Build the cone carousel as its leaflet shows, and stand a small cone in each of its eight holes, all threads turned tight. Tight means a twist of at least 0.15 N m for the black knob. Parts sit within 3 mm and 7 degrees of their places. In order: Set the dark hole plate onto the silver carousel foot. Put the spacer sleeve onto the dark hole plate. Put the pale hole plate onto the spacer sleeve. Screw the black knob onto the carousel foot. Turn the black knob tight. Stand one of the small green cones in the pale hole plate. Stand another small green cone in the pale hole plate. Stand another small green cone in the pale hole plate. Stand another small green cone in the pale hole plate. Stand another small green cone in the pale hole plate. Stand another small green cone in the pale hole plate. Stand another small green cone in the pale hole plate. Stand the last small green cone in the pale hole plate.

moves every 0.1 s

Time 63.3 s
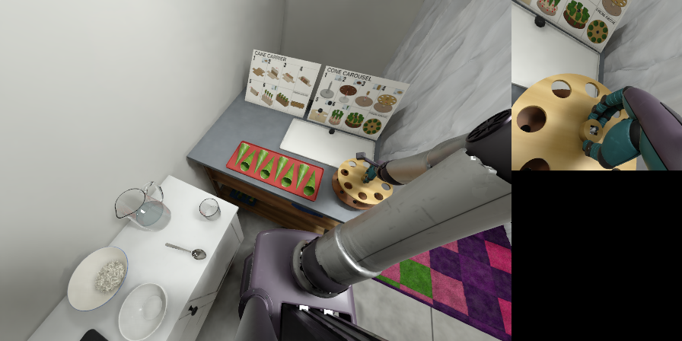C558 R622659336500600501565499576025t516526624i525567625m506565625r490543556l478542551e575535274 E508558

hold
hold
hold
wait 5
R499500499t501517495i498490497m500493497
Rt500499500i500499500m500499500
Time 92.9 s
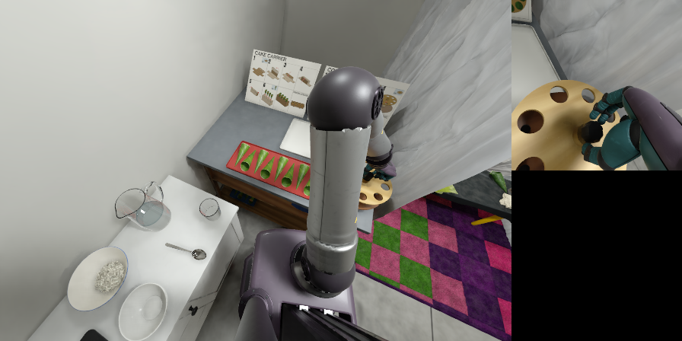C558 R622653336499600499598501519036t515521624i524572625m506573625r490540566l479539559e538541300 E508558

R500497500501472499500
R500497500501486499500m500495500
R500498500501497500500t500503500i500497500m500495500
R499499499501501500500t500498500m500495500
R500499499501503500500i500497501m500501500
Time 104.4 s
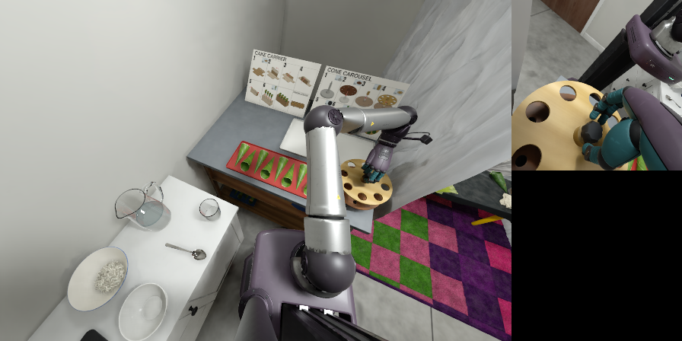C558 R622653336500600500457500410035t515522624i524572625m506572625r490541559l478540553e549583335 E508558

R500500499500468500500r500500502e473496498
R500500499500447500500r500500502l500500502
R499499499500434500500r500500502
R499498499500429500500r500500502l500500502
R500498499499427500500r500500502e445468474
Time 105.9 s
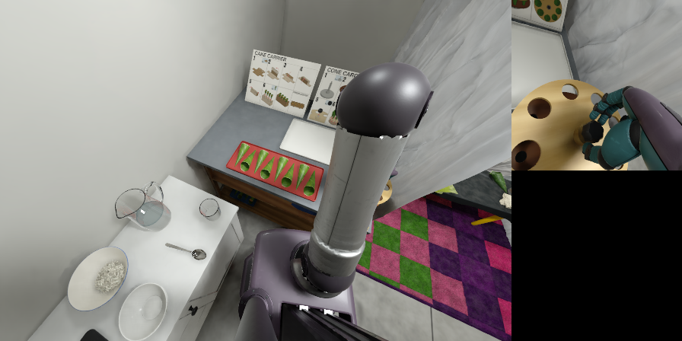C558 R622654337499600499592501538034t515523624i524572625m506572625r490540566l479540559e544538296 E508558

R500497500501494499500t500504500i500496500m500496500
R499498500501500500500t500499500i500496500m500496500
R500499500501502500500m500496501
R500499499500503500500i500496500m500501500
R500500499500503500500i500496500m500501500
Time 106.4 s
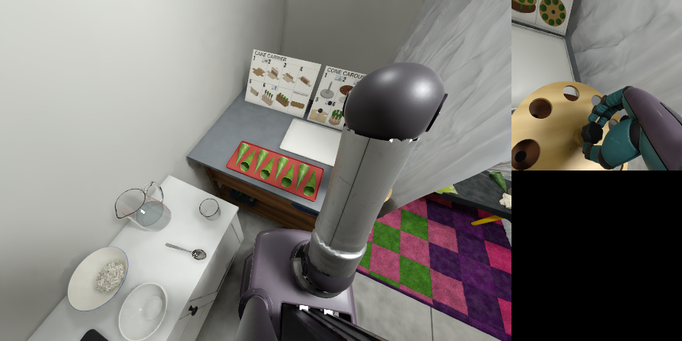C558 R622653337500600500591500541029t515523624i524566625m506568625r490540566l479540559e546537294 E508558

R500500499500504500500t501502500i499500500m500498499
R500500498500512501500t501508499i499498499m500494499r500500499l500500499
R500500498500526501500t501511498i499496499m500494499r500500497l500500497
R500500498500539500500t501509498
R499499499500550499500t500510498i499495499m500494498r500500497l501500498
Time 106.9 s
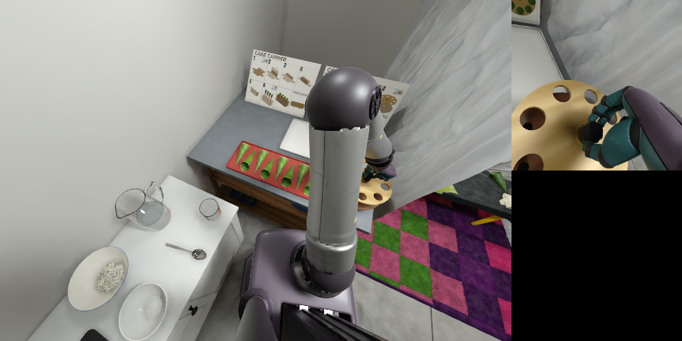C558 R622654337499600500599501512025t515526624i524566625m506566626r490540563l479540556e535543303 E508558

R499499500500559499500t500511497i499494498m500493497r500500497l501501498
R500499500500566499500t501513497i499493498m500492497l501501498
R500499500500569499500t501514496r500500497l500500498
R500499500500570500500t502516496i499493498m500491497l500500498
R500499500500570500500t502515496r500501497l500500498
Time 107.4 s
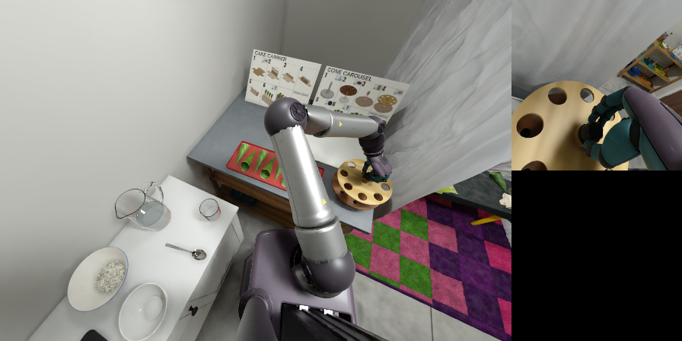C558 R622654336500600501569500427024t514527624i524565625m506566625r490540559l479540553e521570325 E508558

R500499500500570501500l500501498
R500499499500570501500i498492498
R500500499500571501500m499490496r500501499l500501499
R500500499500570501500t502513497i498493498m499491497
R500499499500555501500t501506499i500497499m500496499e550515508
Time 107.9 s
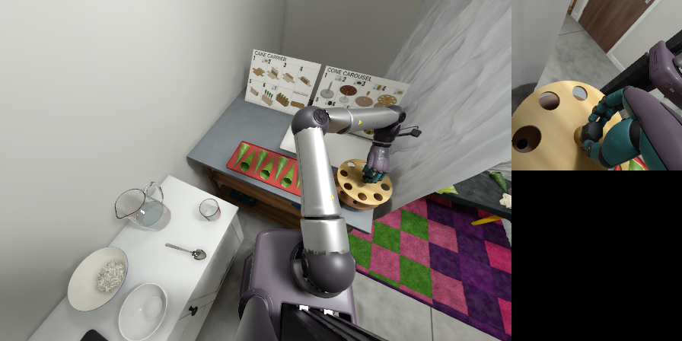C558 R622654336501600500486500401024t515527624i524566625m506566625r490541557l478542552e540584336 E508558

R500499499500534501500t499500500i501500500m501501500r500499500
R500499499501516501500t499498500i500503500m501503500
Rt500496500i500505500m500505500
Rt500496500
Ri500503500m500504500r500500501l500499501
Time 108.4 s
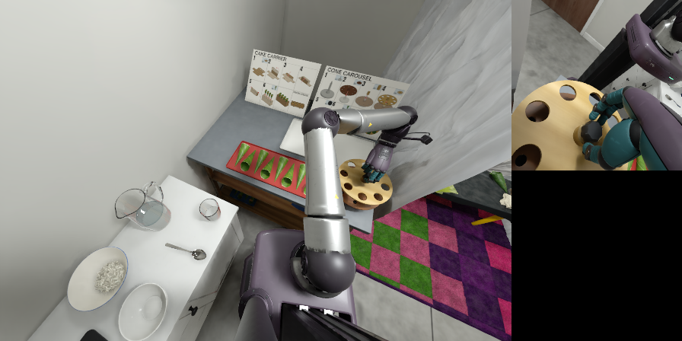C558 R621653337500600500457500410033t514522624i524571625m507571626r490540557l478542551e548585336 E508558

Rr500499503l500500503
Ri499501500r500501505l500498505
R500500499500493500500t501500500r500500504l500499503
R500500499500472500500r500499503
R500499499500450500500i500501500r500500502l500500502
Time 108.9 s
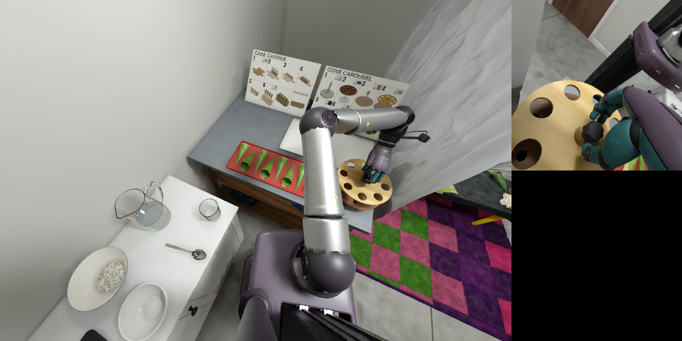C558 R622654336500600501471501404036t515521624i524572625m507573626r491540563l478540556e546585336 E508558

R499499499500434500500r500500502e442484489
R499498499499428499500r500500502
R499498499499426499500r499500502l501499502
R500498499499426499500
R500499499499425499500
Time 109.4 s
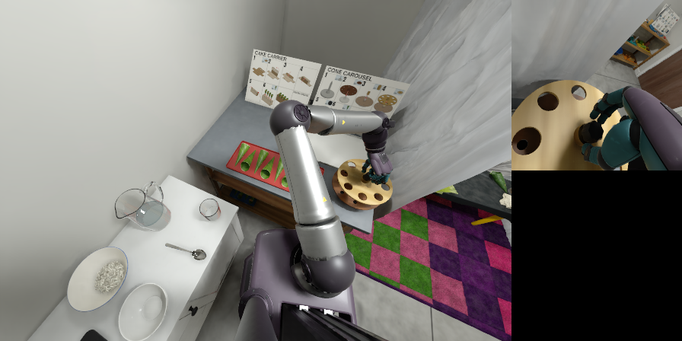C558 R622653336499600501557502418037t515521624i524573625m507573626r490540565l479539559e525574329 E508558

R500499499499425498500r500500501l500500501
R500500499499425498500
R499500498500429499500
R499500499500441499500
R499499499501452499500
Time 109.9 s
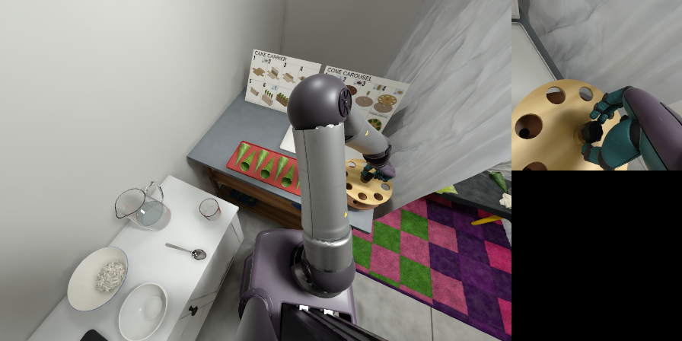C558 R622654337498600499599502511037t515521624i524573625m507573626r490540566l478539560e529548308 E508558

R499499500501461499500
R500499499501466499500t500504500i500496500m500495500
R501497499501476499500m500494500
Rt500504500i500495500m500494500
R500497500501497499500t500504500i500495500m500494499
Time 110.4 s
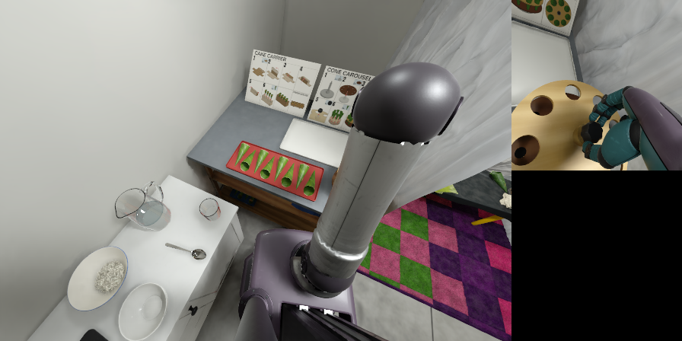C558 R622653337500600500589500546028t515525624i524568625m507567626r490540566l478539560e548536292 E508558

Rt500499500i500496500m500494500
R499499500501503500500t499500500i499500500m500499500
R500500499500503500500t501507498i500498499m499497498r500501499l501500499
R499500499500504500500t502515497i499496499m499494497r500500497l501500497
R500500499500505500500t502518495i499492498m499491496
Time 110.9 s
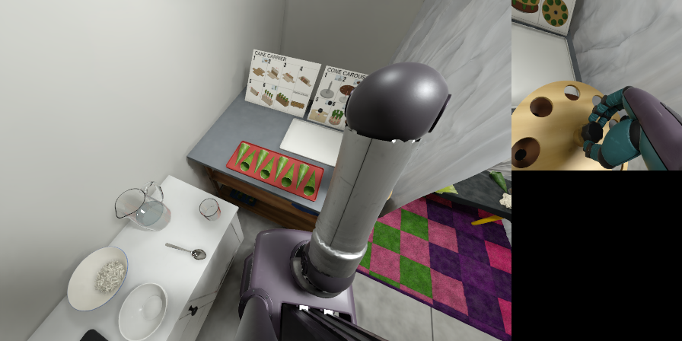C558 R622653337500600500590500543025t515526624i523566625m506566625r490540564l479539558e546536293 E508558

R500500499500515501500r500500497l501500497
R500500499500527501500i499492498m500491497r500500497l501500497
R500499499500537500500r500500497
R500499499500547499500r500500497l500500498
R500499500500557499500t501516496r500501497l500500498
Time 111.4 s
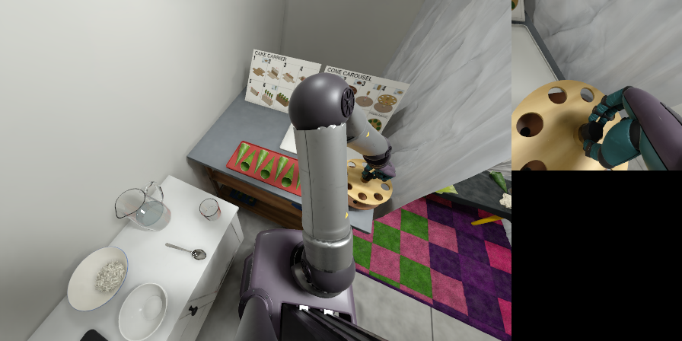C558 R622654337499600500600501508024t515527624i524566625m506566625r490540560l479539554e530547307 E508558

R500499500500565499500
R500499500500569499500r500501498l500501498
R500499500500571500500
R500499499500571500500
R500500499500572501500m500490496r500501499l500501499
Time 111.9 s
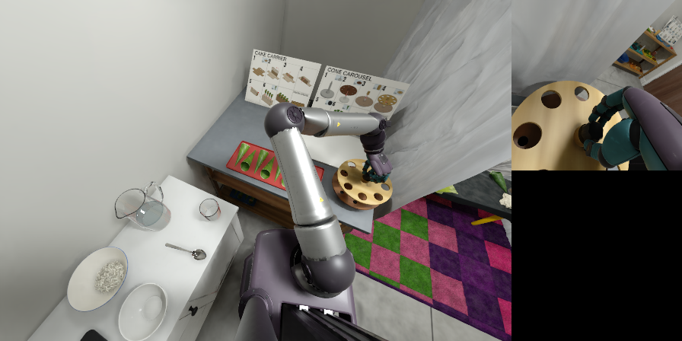C558 R622653337501600501556500417024t515527624i524566625m506566626r490541558l479540552e521576328 E508558

R500500499500572501500
R500500499500572501500e562529522
R500500499500571501500t502515496m500491497l500501500
R500500499500558502500t501507498i499496499m500496498
R500500499500537502500t499500500i500501500m500501500l500499500
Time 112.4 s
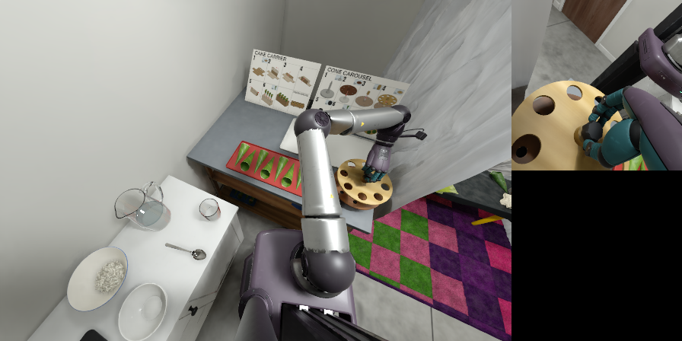C558 R621653337501600500466500406025t516526624i524567625m506566625r490542557l478542551e543587337 E508558

R500500499501518502500t499498500i500502500m500502500l500499500e520497499
Rt499496500i500504500m500504500
R500499499501502500500t500495500i500505500m500506500r500499502l500500502
Rr500497503l501499503
Rr500499506
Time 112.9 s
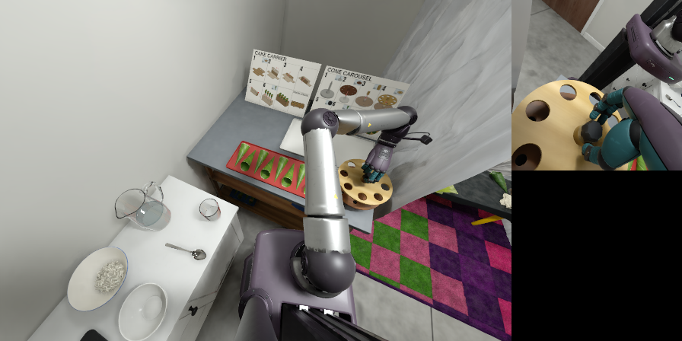C558 R622654337500600500457500410037t515521624i524573625m506573626r491539559l478540554e548586337 E508558

Rr500500504l501499505
R500500498500495500500r500500503
R500500499500475500500m500499500r500500502l500500504
R500500499500452500500r500500502l500500502
R499499500500435500500
